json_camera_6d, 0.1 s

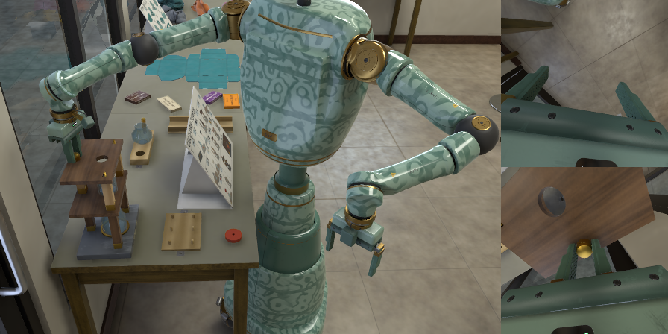R -499 -33 1316, -2 82 58, -27 55 -79, 24. L 243 220 1130, -3 82 58, 74 40 -53, 110. Base. Camera 1051, 3 -82 -58
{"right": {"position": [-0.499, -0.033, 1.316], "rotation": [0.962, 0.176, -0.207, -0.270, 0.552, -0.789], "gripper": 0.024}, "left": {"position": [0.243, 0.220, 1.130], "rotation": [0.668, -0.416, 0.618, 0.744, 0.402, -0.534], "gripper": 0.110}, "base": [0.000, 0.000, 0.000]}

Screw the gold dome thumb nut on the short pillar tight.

{"right": {"position": [-0.499, -0.032, 1.316], "rotation": [0.953, 0.195, -0.234, -0.303, 0.540, -0.785], "gripper": 0.000}, "left": {"position": [0.243, 0.221, 1.130], "rotation": [0.668, -0.415, 0.618, 0.744, 0.402, -0.534], "gripper": 0.110}, "base": [0.000, 0.000, 0.000]}
